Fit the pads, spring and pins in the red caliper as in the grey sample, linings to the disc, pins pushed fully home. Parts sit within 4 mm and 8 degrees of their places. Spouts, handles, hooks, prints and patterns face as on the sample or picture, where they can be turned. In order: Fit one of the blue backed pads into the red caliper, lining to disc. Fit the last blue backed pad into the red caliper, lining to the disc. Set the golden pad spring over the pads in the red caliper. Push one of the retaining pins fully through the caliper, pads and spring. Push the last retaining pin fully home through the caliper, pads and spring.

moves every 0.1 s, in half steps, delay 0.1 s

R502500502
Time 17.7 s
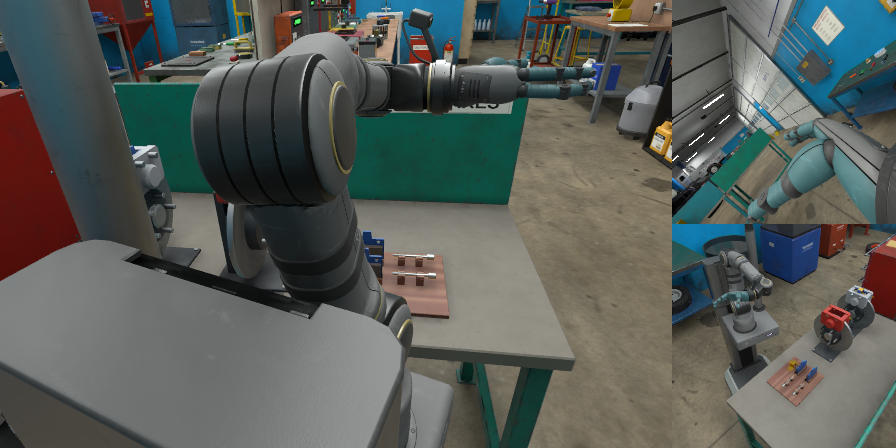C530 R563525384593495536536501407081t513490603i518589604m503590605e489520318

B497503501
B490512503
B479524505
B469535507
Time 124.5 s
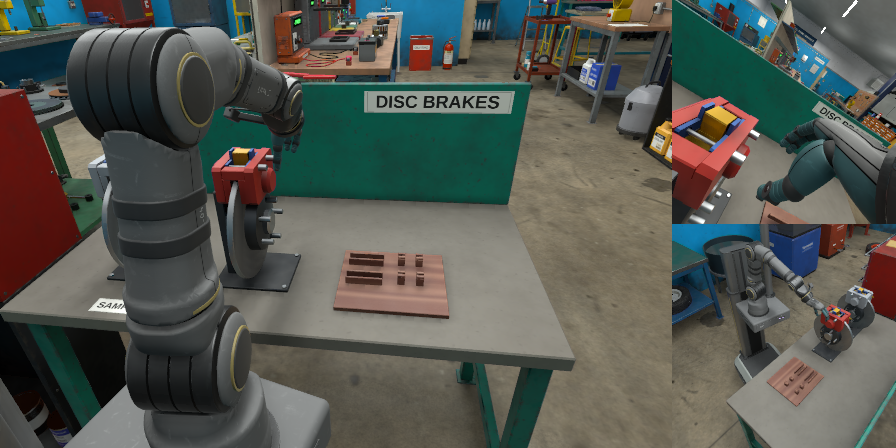C530 R472573450480595525526480595057t513505605i518575606m503575606e461517338

R534454498503462508500
R528464498503472506500
R520476497502480504500
R512486500502488502500
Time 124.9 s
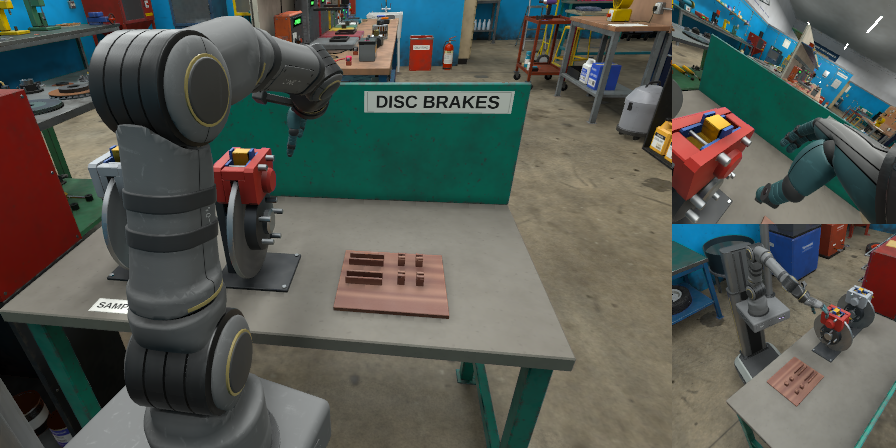C530 R477566450471593521506479598060t513503605i518576606m503575605e463518342

R506494499500494502500
hold
hold
hold
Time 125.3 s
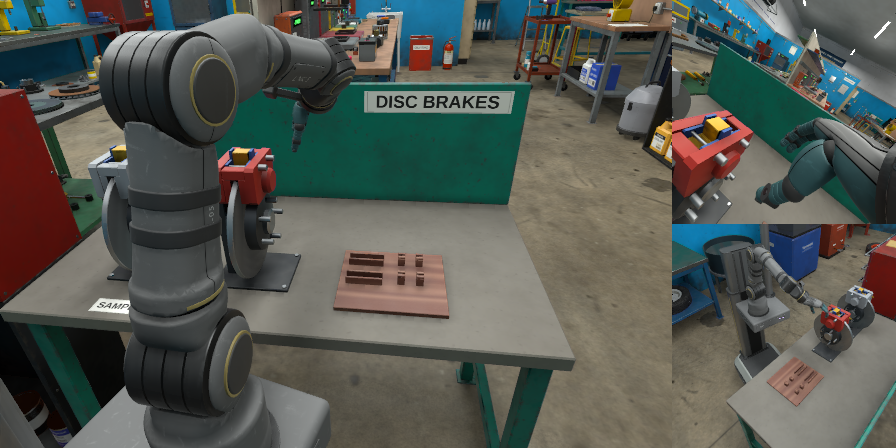C530 R478564450469593521501479598060t513503605i518576606m503575605e464518343

hold
hold
hold
hold
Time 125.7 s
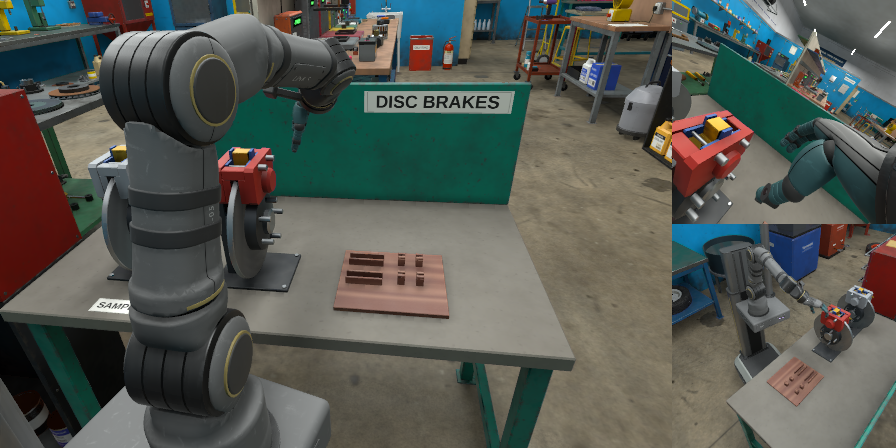C530 R478564450469593520501479598060t513503605i518576606m503575605e464518344

hold
hold
hold
hold
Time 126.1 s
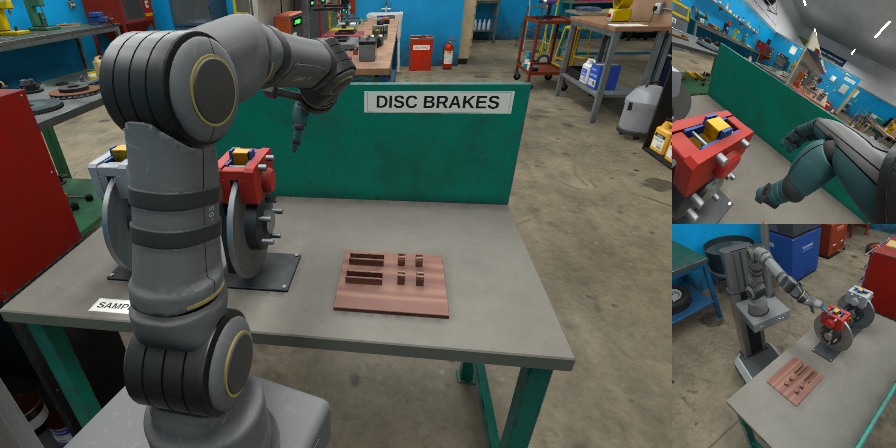C530 R478564450469593520501479598060t513503605i518576606m503575605e464518343

done
